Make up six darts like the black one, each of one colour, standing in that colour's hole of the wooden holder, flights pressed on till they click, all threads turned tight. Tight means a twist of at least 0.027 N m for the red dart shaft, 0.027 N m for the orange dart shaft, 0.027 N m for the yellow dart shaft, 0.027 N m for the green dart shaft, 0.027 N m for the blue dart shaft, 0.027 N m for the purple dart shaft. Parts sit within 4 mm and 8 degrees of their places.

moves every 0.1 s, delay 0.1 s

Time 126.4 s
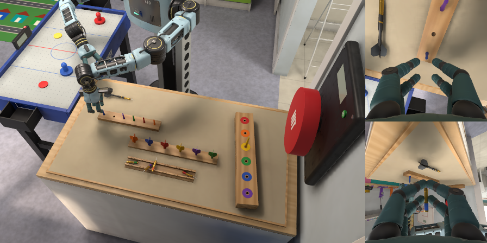C554 R398751516548558434581500559000t519494631i519508630m481510632r481490631e349721626 L404760466499600504506504400022t519519631i519481631m481480631r481520631e474704498

L503516501
L502513501
Le499500502
hold
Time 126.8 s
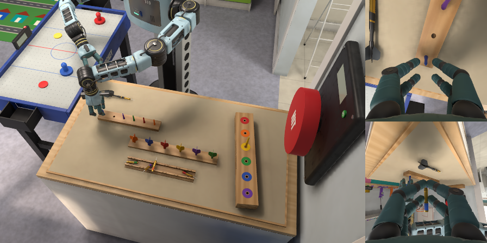C554 R398751516548558434581500559000t519494631i519508630m481510632r481490631e349721626 L405766466500600502507502400022t519519631i519481631m481480631r481520631e474707498

hold
hold
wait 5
L500500501
hold
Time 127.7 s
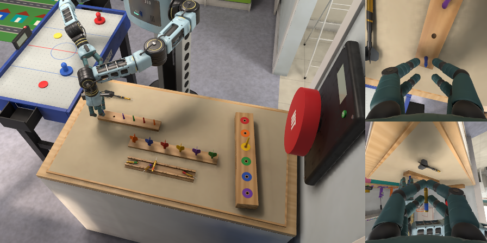C554 R398751516548558434581500559000t519494631i519508630m481510632r481490631e349721626 L405767466500600502507502400022t519519631i519481631m481480631r481520631e474706498

L500500501
hold
L501499501
hold
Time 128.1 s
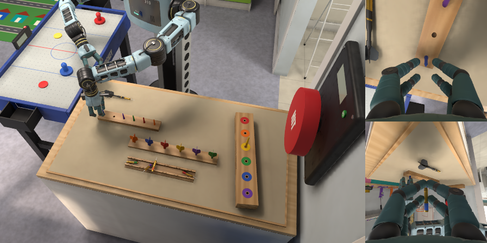C554 R398751516548558434581500559000t519494631i519508630m481510632r481490631e349721626 L404767466500600502507502400022t519519631i519481631m481480631r481520631e474706498

hold
Lt500494500i500506500m500505500r500495500
hold
Lt500494500i500506500m500505500
Lt500494500i500506500m500505500r500495500
Lt500494500i500506500m500505500r500495500
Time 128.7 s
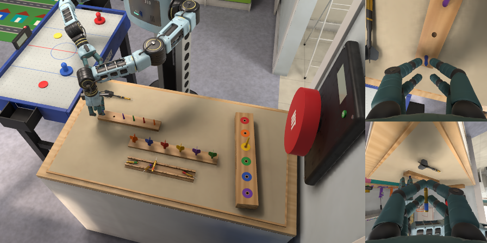C554 R398751516548558434581500559000t519494631i519508630m481510632r481490631e349720626 L404767466500600502507502400012t518514631i519486631m481485631r481515631e473706498

Lt500494500i500506500m500505500r500495500
Lt500494500i500506500m500505500r500495500
Lt500499499i500501499m500505500r500495500
Lt500500499m500505500r500495500
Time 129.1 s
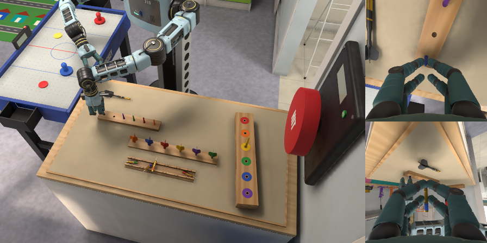C554 R398751516548558434581500559000t519494631i519508630m481510632r481490631e349720626 L404767466500600502507502400003t518508632i519489632m481490631r481510631e473706498

Lt500498499i500504498m500503500r500497500
Lt500491497i500513495m500507496r500493496
Lt500485494i500521491m500515492r500485492
Lt500482491i500526487m500520488r500480488
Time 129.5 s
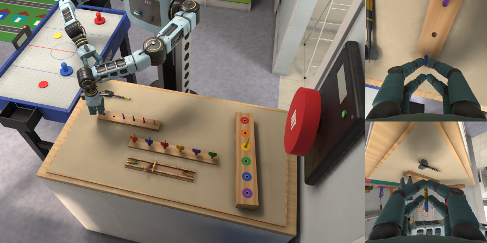C554 R398751516548558434581500559000t519494631i519508630m481510632r481490631e349721626 L404767466500600502507502400002t518508632i519490632m481493631r481507631e473706498

hold
hold
Li500525486
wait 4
L502490501
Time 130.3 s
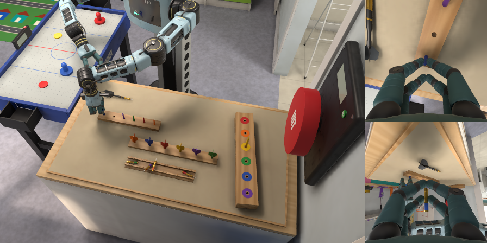C554 R398751516548558434581500559000t519494631i519508630m481510632r481490631e349720626 L404767466500600502507502400000t518507631i519490632m481495630r481505630e473706498

L503481502500501501500
L506478504500503501500
L512481507499507500500
L523481515499516500500
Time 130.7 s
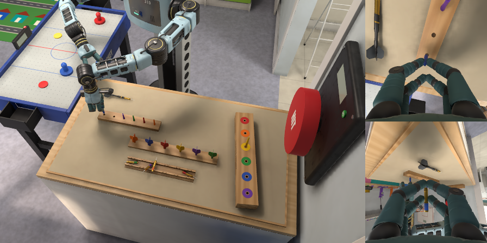C554 R398751516548558434581500559000t519494631i519508630m481510632r481490631e349720626 L405761467499600501503501400000t518507631i519490632m481495630r481505630e477704496

L535477522500525500500
L548473530500534500500
L557471535500539500500e563488481
L562470539500543500500
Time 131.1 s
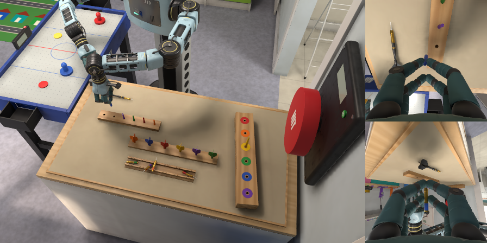C554 R398751516548558434581500559000t519494631i519508630m481510632r481490631e349720626 L416754474499600500475500403000t518507631i519490632m481495630r481505630e490702490

L563471540500544499500
L563471541501545499500
L562471540500544498500
L559472538500543498500
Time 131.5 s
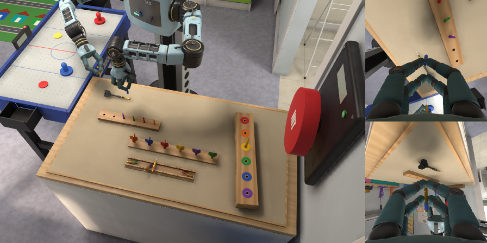C554 R398751516548558434581500559000t519494631i519508630m481510632r481490631e349721625 L438744487498600499431498428000t518507631i519490632m481495630r481505630e512698486

L555474535500539498500
L544479528501532498500e536493508
L532485521501523498500e526492507
L518492512501514499500e514496504
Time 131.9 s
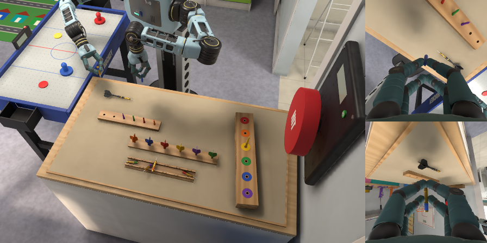C554 R399751516548558434581500559000t519494631i519508630m481510632r481490631e349721625 L455735498498600498407498464000t518507631i519490632m481495630r481505630e529696489

L508497506e505499502
L503499502501502499500
hold
hold
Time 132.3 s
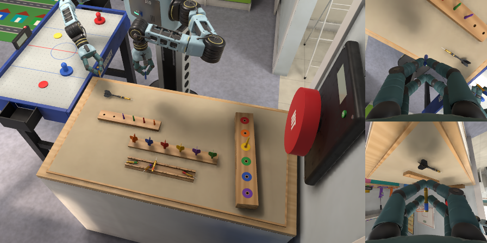C554 R399751516548558434581500559000t519494631i519508630m481510632r481490631e349721625 L458734500499600499404499472000t518507631i519490632m481495630r481505630e533695490

L500499501
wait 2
B500502499
B499503498
B499505496
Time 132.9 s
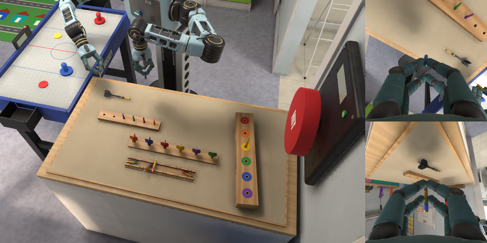C554 R398751516548558434581500559000t519494631i519508630m481510632r481490631e349721625 L458734500500600500404500472000t518507631i519490632m481495630r481505630e533695489

B498506496
B498508495
B498509494
B498509493
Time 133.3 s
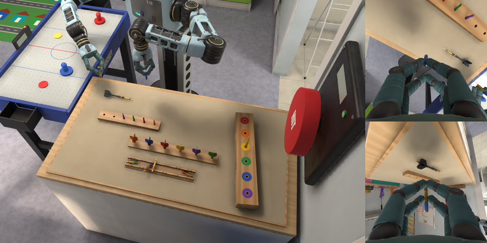C554 R400751516547558434581500558000t519494631i519508630m481510632r481490631e352721626 L459734499500600500404500473000t518507631i519490632m481495630r481505630e534695488

B498510493
B498510493
B498510493
B498510493
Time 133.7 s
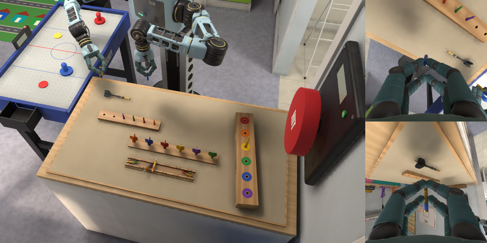C554 R402751516546558433583500556000t519494631i519508630m481510632r481490631e356721627 L461734498500600500403500475000t518507631i519490632m481495630r481505630e535695485

B498510494
B498509494
B498508494
B498507495
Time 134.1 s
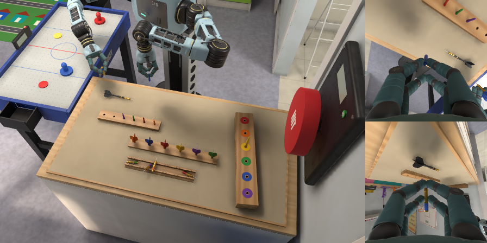C554 R405751516545558432584500555000t519494631i519508630m481510632r481490631e361721627 L463734496500600500403500477000t518507631i519490632m481495630r481505630e537695482

B499506496
Lt500485492i500526485 B499505497
hold
B500501499
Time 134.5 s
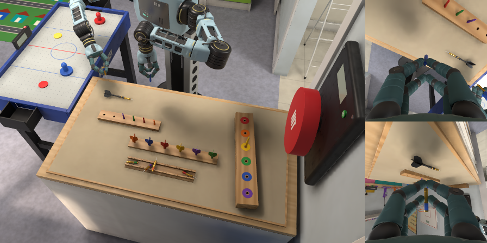C554 R406751516544558431584500554000t519494631i519508630m481510632r481490631e363721628 L464734495500600500402500478000t518507631i519490632m481495630r481505630e538695480

B500501499
B499502498
B499503498
B499505497
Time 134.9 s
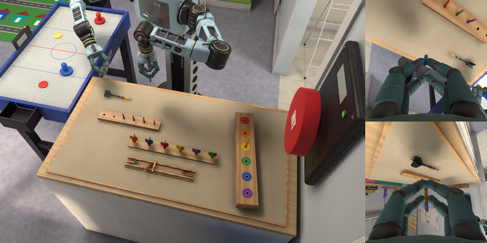C554 R406751516544558431585500553000t519494631i519508630m481510632r481490631e364721628 L464734495500600500402500478000t518507631i519491632m481495630r481505630e538695480

B499506496
B498508495
B498508494
B498509494
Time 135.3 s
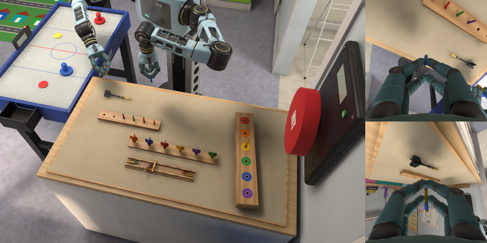C554 R407751516543558431585500552000t519494631i519508630m481510632r481490631e367721628 L466734494500600500402500480000t518507631i519491632m481495630r481505630e539695478

B498510493
B498511493
B498510493
B498510493
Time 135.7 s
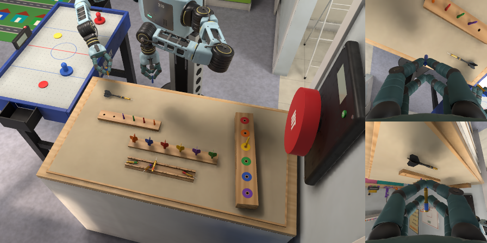C554 R410751515541558430586500551000t519494631i519508630m481510632r481490631e371721629 L467734493500600500402500482000t518507631i519491632m481495630r481505630e540695475

B498510493
B498509493
B498508494
B498508495
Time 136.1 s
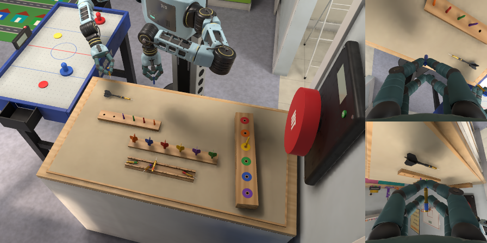C554 R412751515540558429587500549000t519494631i519508630m481510632r481490631e376721629 L469734491500600500401500484000t518507631i519491632m481495630r481505630e542695472

B498507496
B499505497
B499503498
hold
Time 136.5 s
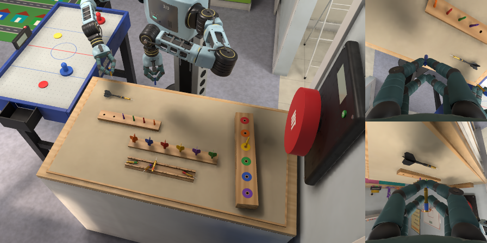C554 R414751515539558429588500548000t519494631i519508630m481510632r481490631e379721630 L471734490500600500401500485000t518507631i519491632m481495630r481505630e543695471

B500501499
B500502499
B500503498
B499504497
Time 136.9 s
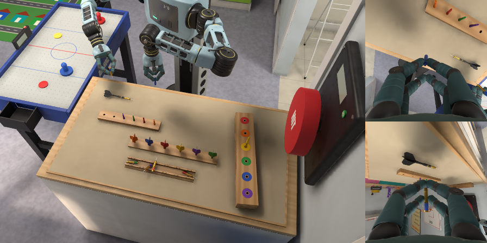C554 R414751515539558428588500548000t519494631i519508630m481510632r481490631e379721630 L470734490500600500401500485000t518507631i519491632m481495630r481505630e543695470

B499506496
B498507495
B498508494
B498509494
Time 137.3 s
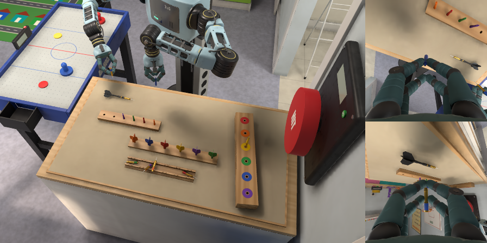C554 R415751514538558428588500547000t519494631i519508630m481510632r481490631e382721630 L471734489500600500401500486000t518507631i519491632m481495630r481505630e544695468

B498510494
B498510493
B498510493
B498510493
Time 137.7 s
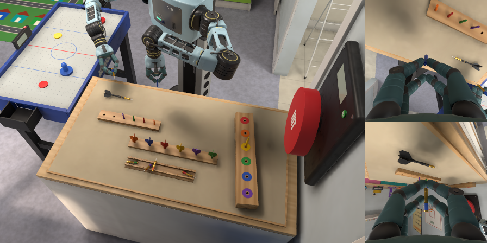C554 R417751514537558427589500545000t519494631i519508630m481510632r481490631e386721630 L473734488500600500401500488000t518507631i519491632m481495630r481505630e545695466

B498510493
B498509493
B498509494
B498508495
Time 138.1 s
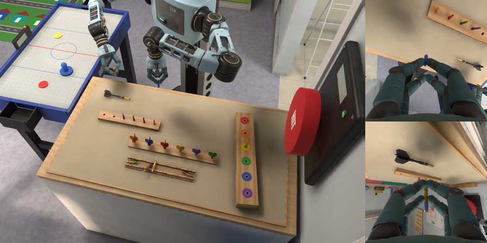C554 R419751514535558427590500543000t519494631i519508630m481510632r481490631e391721630 L475734486500600500400500490000t518507631i519491632m481495630r481505630e546695463

B498507496
B499505496
B499503497
hold
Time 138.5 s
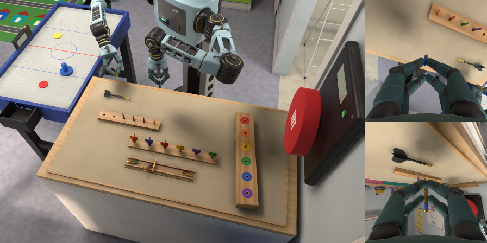C554 R421751513534558426591500542000t519494631i519508630m481510632r481490631e394721630 L476734485500600500400500491000t518507631i519491632m481495630r481505630e547695460

B500501500
B500502499
B500503498
B499504497
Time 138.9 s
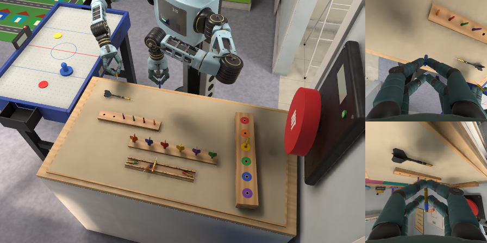C554 R421751513534558426591500542000t519494631i519508630m481510632r481490631e395721630 L476734485500600500400500492000t518507631i519491632m481495630r481505630e547695460

B499505496
B498507495
B498508495
B498509494
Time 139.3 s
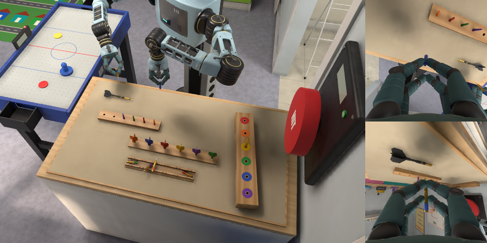C554 R422751513533558426591500540000t519494631i519508630m481510632r481490631e397721630 L477734484500600500400500493000t518507631i519491632m481495630r481505630e547695458

B498510494
B498510493
B498510493
B498510493
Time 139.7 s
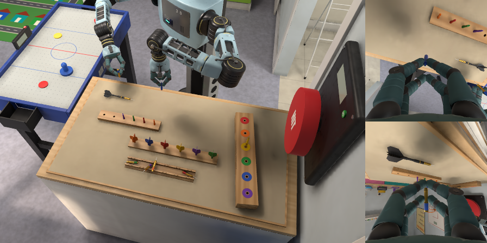C554 R424751512532558425592500539000t519494631i519508630m481510632r481490631e401721630 L479734482500600500400500495000t518507631i519491632m481495630r481505630e549695455

B497510493
B498510493
B498509494
B498508495
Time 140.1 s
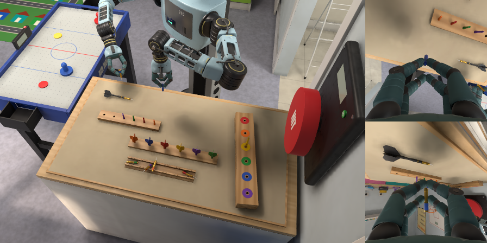C554 R427751512530558424593500537000t519494631i519508630m481510632r481490631e406721630 L480734481500600500400500497000t518507631i519491632m481495630r481505630e549695452

B498507495
B499506496
B499504497
hold
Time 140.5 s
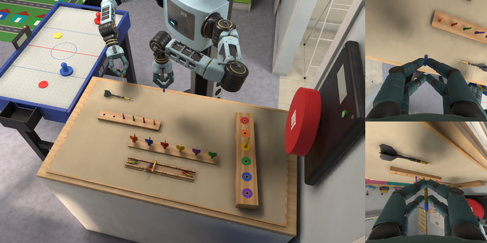C554 R428751511529558424593500536000t519494631i519508630m481510632r481490631e409721630 L481734479500600500400500498000t518507631i519491632m481495630r481505630e550695450

hold
B500502499
B500504497
B499506496
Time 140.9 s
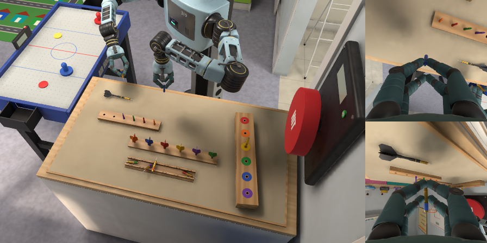C554 R428751511529558424594500535000t519494631i519508630m481510632r481490631e410721630 L481734479500600500400500499000t518507631i519491632m481495630r481505630e550695450

B498507495
B498509494
B498510493
B498509494
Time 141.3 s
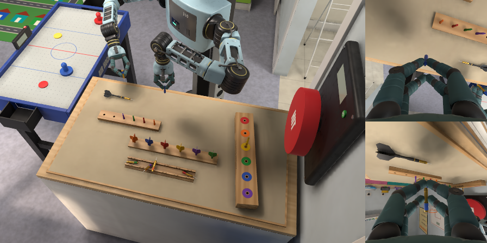C554 R430751511528558423594500534000t519494631i519508630m481510632r481490631e413721629 L483734478500600500400500500000t518507631i519491632m481495630r481505630e551695447

B498508495
B499506496
Ri500496499 B499505496
hold
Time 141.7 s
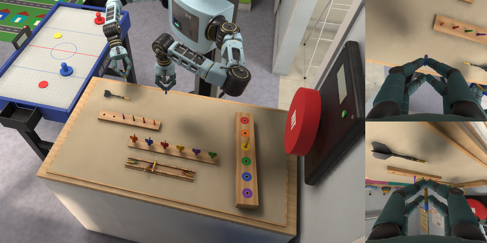C554 R432751510526558423595500532000t519494631i519508630m481510632r481490631e417721629 L484734476500600500400500502000t518507631i519491632m481495630r481505630e552695445

hold
hold
hold
hold
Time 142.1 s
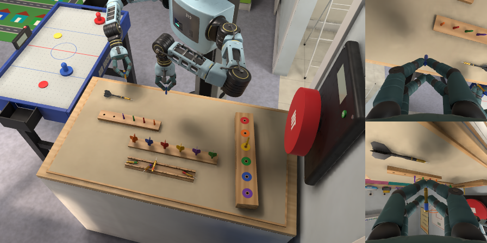C554 R432751510526558423595500532000t519494631i519507631m481510632r481490631e418721629 L484734476500600500400500502000t518507631i519491632m481495630r481505630e552695444

hold
R509501497
R519503493
R536507487
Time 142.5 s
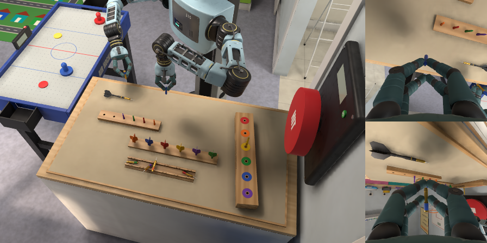C554 R433752509526558423595500532000t519494631i519507631m481510632r481490631e418721629 L484734476500600500400500502000t518507631i519491632m481495630r481505630e552695444

R550509481
R561512476500501499500
R567512473
R567512474499501499500
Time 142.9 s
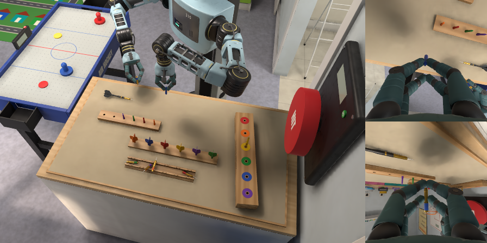C554 R450755502526558423595499532000t519494631i519507631m481510632r481490631e417727621 L484734476500600500400500502000t518507631i519491632m481495630r481505630e552695444

R563511476
R550508481e516527464
R537506487e513518473
R520503493i500497498e507509485
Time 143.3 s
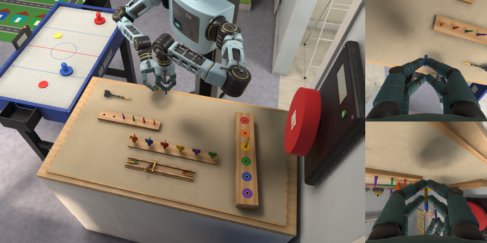C554 R470759494526557422595499531000t519494631i519507631m481510632r481490631e422739606 L484734476500600500400500502000t518507631i519491632m481495630r481505630e552695444

R509502498e504504494
Re501501499
hold
hold
L499500502500492500500
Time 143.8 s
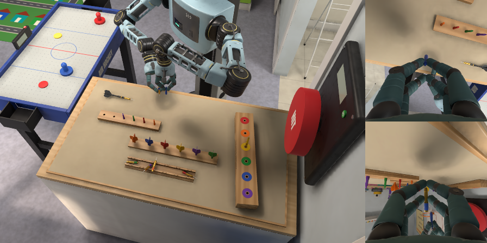C554 R473760492526557422595499531000t519494631i519508630m481510632r481490631e424741602 L484734476500600500400500502000t518507631i519491632m481495630r481505630e552695444

L497500503500482500500
L493500504500466500500
L490500505499452500500
L488500504499441500500
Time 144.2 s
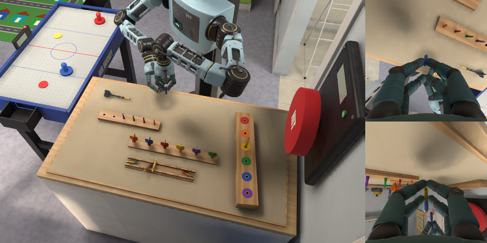C554 R473760492526557422595499531000t519494631i519508630m481510632r481490631e424741602 L483734477500600500403500477000t518507631i519491632m481495630r481505630e549695444

L488500503499435501500e487496501
L489499502499433501500e489495501
R501499501 L491499501499432501500e491495501
L493500500499432501500e493495501
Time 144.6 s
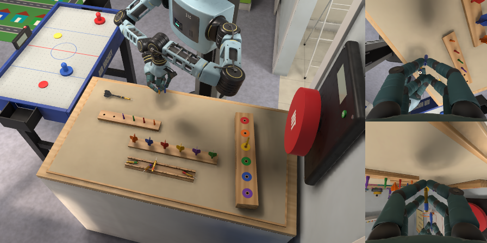C554 R473760492526557422595499531000t519494631i519508630m481510632r481490631e424741602 L479735477500600499437499422000t518507631i519491632m481495630r481505630e546694444

L495500498499432501500t500485493i500527484e495495501
L497500498499432502500e497496501
L499499498499431502500
L501500500499431502500
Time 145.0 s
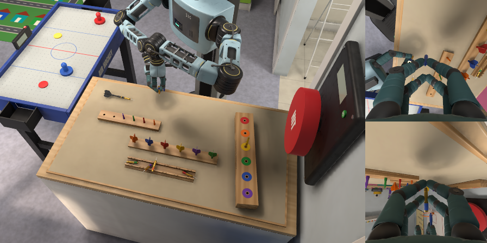C554 R473760492526557422595499531000t519494631i519508630m481510632r481490631e424741602 L477735477500600498512498401000t518507631i519491632m481495630r481505630e544692445

L503500501499431502500
L505500502499432502500e504495500
L506500503499432502500e505494500
L507500506499432502500e504494500
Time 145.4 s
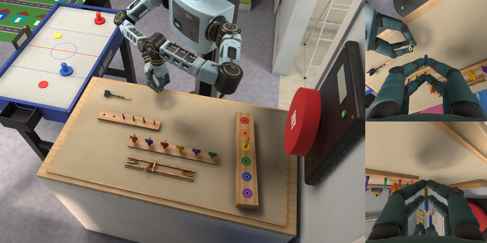C554 R473760492526557422595499531000t519494631i519508630m481510632r481490631e424741602 L477735476500600497581498441000t518507632i519491632m481495630r481505630e544692445

L507500508499432502500e502497500
L507499510499432502500e501497500
L507500512499431503500e500495501
L506500514499431503500
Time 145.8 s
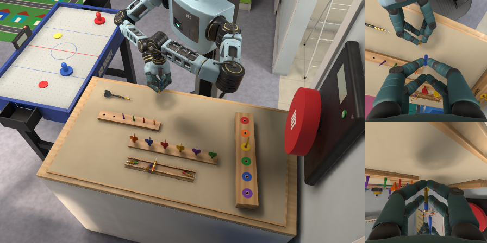C554 R473760492526557422595499531000t519494631i519508630m481510632r481490631e424741602 L479735478501600496599500517000t518507632i519491632m481495630r481505630e546690445

L505500516499431503500
L504500518499432503500
L502500519498432503500e491492502
L500500520498432503500e488490503
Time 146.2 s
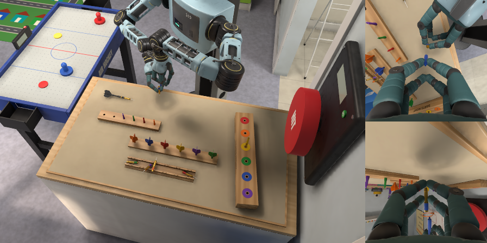C554 R473760493526557422595499531000t519494631i519508630m481510632r481490631e424741602 L481735483501600495555503583000t518507632i519491632m481495630r481505630e545688445

L497501520498433503500e485489504
L496502518499438503500
L496505516499446503500
Ri500496499 L497505511499461502500
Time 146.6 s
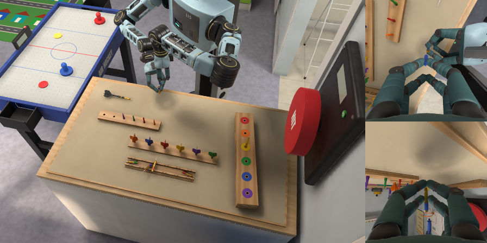C554 R473760493526557422595499531000t519494631i519508630m481510632r481490631e424741602 L480736490502600494480506598000t518507632i519491632m481495630r481505630e540685447

L498505507499476502500
L499504504500488501500
L500502502
hold
